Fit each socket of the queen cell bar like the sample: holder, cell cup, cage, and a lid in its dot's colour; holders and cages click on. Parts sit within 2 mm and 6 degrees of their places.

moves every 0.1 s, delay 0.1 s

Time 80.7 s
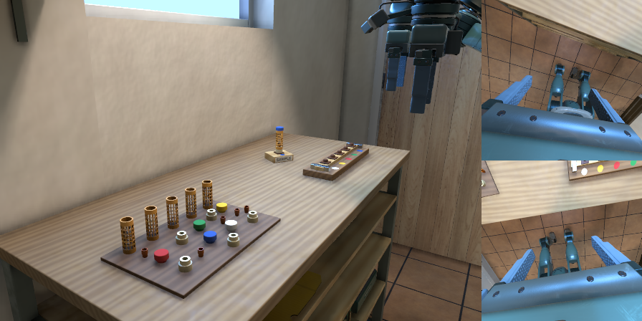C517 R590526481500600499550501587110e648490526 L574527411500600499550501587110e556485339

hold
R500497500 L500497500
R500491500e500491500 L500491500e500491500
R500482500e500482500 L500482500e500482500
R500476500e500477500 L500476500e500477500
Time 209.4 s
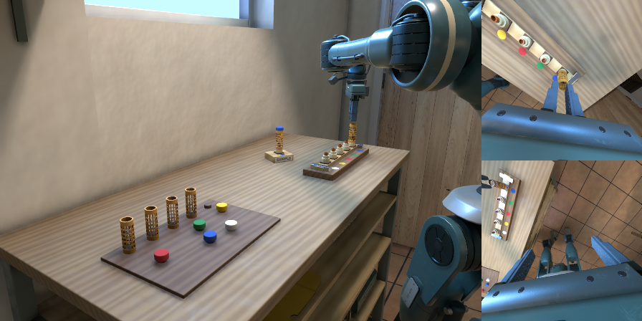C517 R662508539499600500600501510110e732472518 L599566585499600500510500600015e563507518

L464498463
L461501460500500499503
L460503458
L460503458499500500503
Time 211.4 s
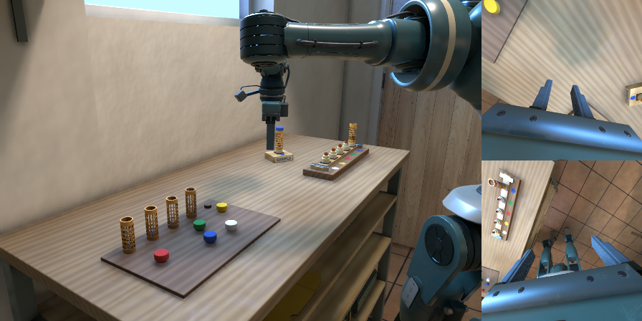C517 R662508539499600500600501510110e732472518 L516569500500600500510500600037e507499429

L460503460
L460503459
L460503459
L461503459
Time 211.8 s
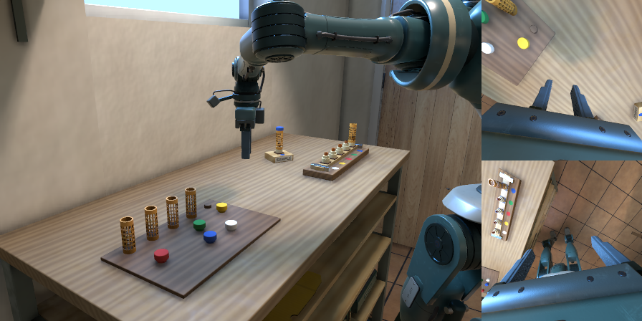C517 R662508539499600500600501510110e732471518 L499571483500600500510500600037e512496413

L461503459e512499478
L461503459
L460503460
L461504461
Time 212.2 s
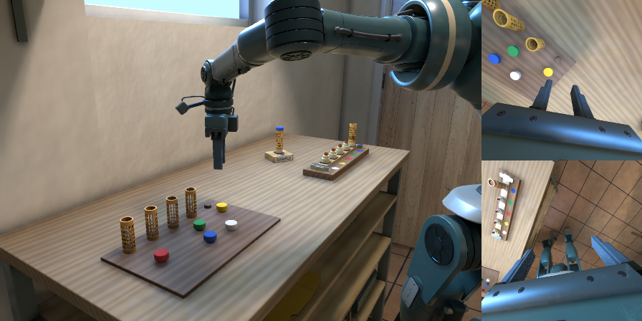C517 R662508539499600500600501510110e732472518 L482572466500600500510500600037e517494404

L466507465
L473510472
L484511484
L493511494e499506501
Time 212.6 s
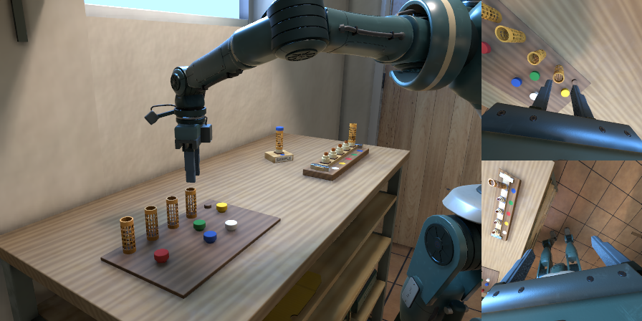C517 R662508539499600500600501510110e732471518 L469575453500600500510500600037e519494402

L498507499
hold
hold
hold
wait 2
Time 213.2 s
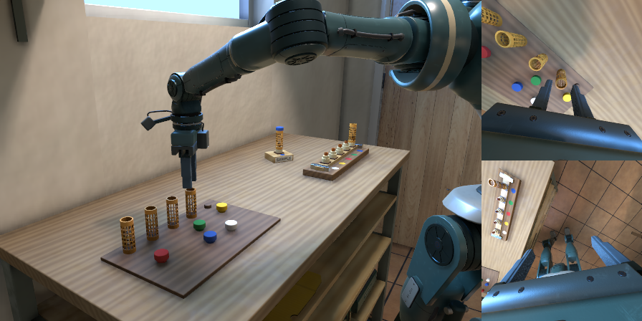C517 R662508539499600500600501510110e732472518 L468577452500600500510500600037e518496402

L501500500
hold
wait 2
L500510500
L500520500
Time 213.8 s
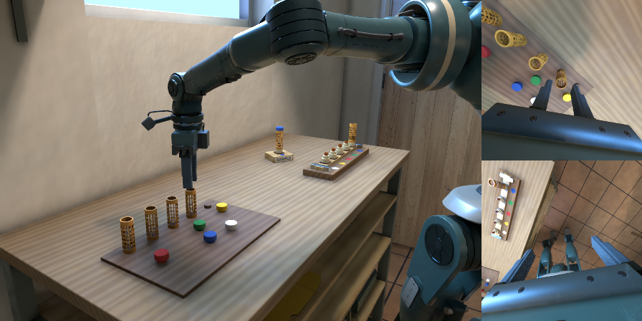C517 R662508539499600500600501510110e732472518 L468578452500600500510500600037e518496402

L500524500
L500521500
L500516500
L500510500
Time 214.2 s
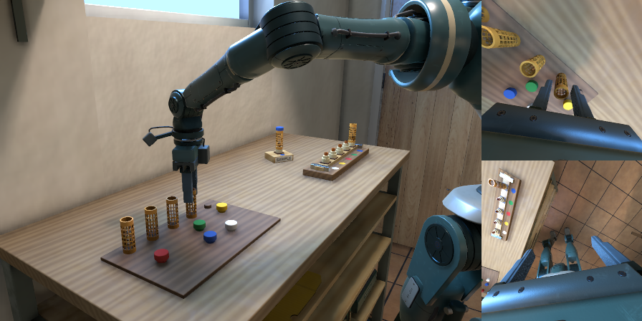C517 R662508539499600500600501510110e732472518 L468586452500600499510501600037e517497405

L500504500
hold
hold
L500500500501500500484
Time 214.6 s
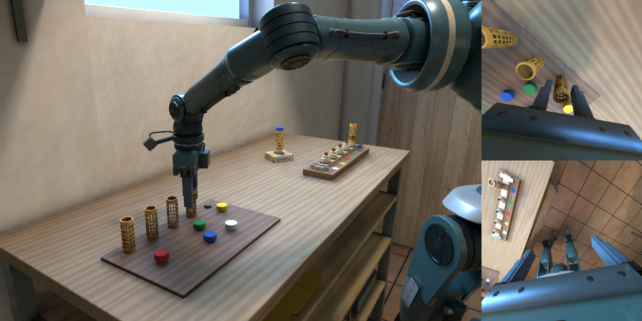C517 R662508539499600500600501510110e732472518 L468589452500600500510500600037e516498406

hold
hold
hold
hold
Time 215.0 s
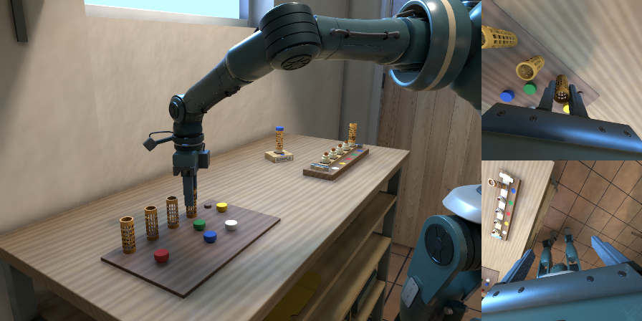C517 R662508539499600500600501510110e732472518 L468589452500600500510500600024e516498405

hold
L500492501
L502484503
L512481512e503497495
L523483522e503498495
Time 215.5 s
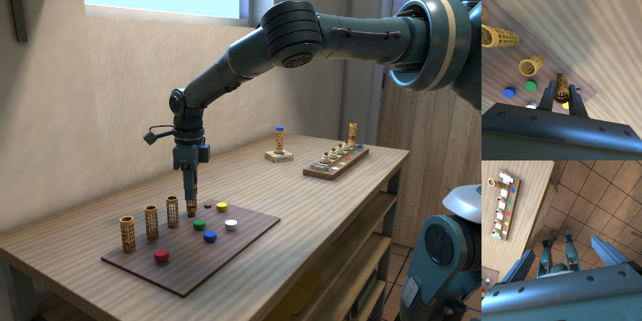C517 R662508539499600500600501510110e732472518 L469585453500600500510500600024e517497404

L532488532
L538492537
L541495540
L541495541e492503514
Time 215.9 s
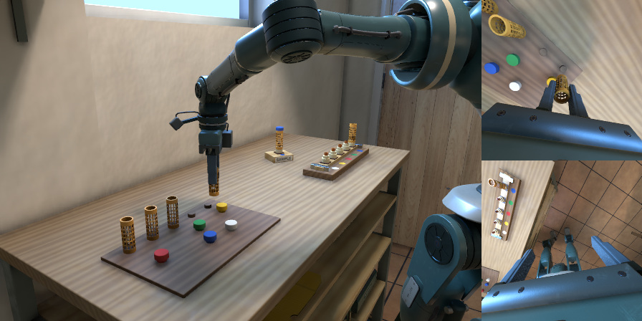C517 R662508539499600500600501510110e732471518 L483580466500600500510500600024e517495404

L540496540
L540495541500500500500
L541495540
L540495540
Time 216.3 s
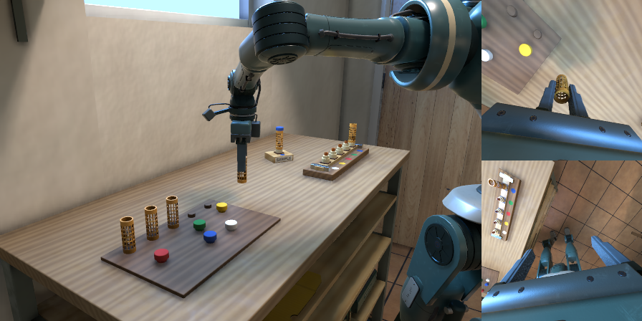C517 R662508539499600500600501510110e732471518 L500578483499600500510500600024e513496412

L540496540
L540496540500500499500
L541495541
L541495541
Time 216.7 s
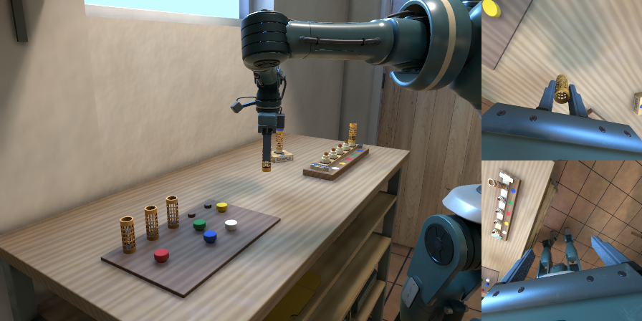C517 R662508539499600500600501510110e732471518 L517576500500600500510500600024e508498426

L540495541
L540495540
L540495540
L540495540e506506554
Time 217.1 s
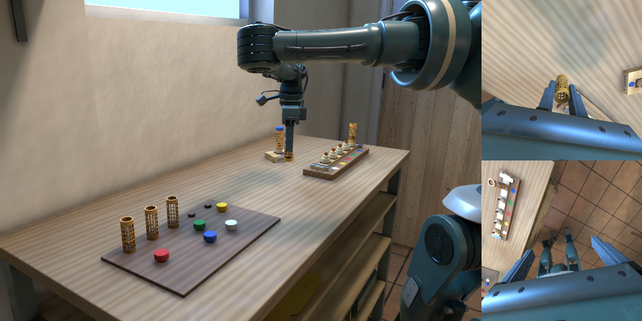C517 R662508539500600500600500510110e732471518 L535574517500600500510500600024e506502446

L540495541e510504554
L540495541e514501554
L540496540e518502552
L540495540500500500500
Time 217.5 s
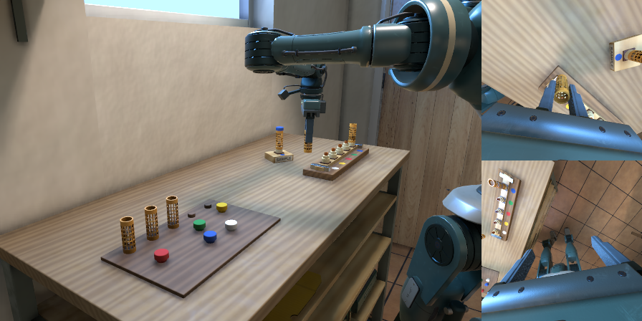C517 R662508539500600500600500510110e732472518 L552572534500600500510500600024e510504469

L541495540
L540495540
L540495540
L540495540
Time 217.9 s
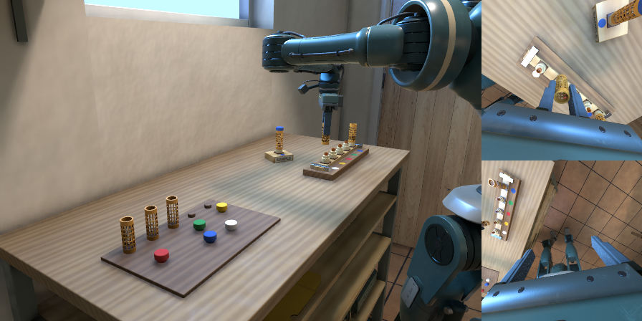C517 R662508539500600500600500510110e732472518 L567570549499600500510501600024e521505490

L540495541
L538497539
L533501533
L525504526
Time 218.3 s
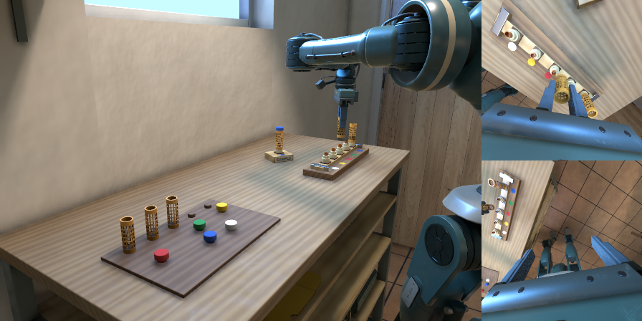C517 R662508539500600500600500510110e732472518 L586568567499600500510500600024e538506506

L515508515
L506509507
L501508502500500499500
L500505501
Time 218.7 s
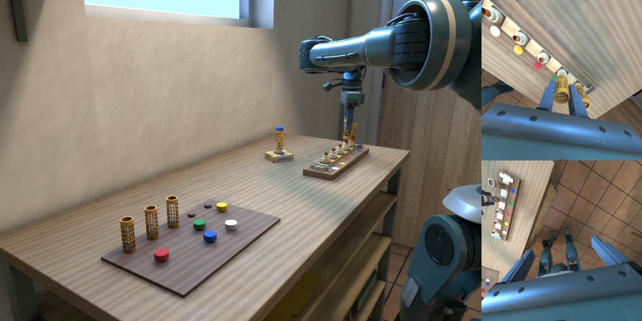C517 R662508539499600500600501510110e732472518 L592571573499600500510500600024e547508512

hold
hold
hold
L499505500
L499509500
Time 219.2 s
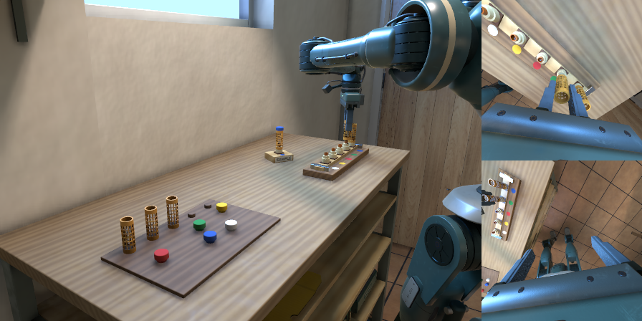C517 R662508539499600500600501510110e732472518 L592572573500600500510500600024e547509512

L500509499
L500506500
L500505500
L499504500
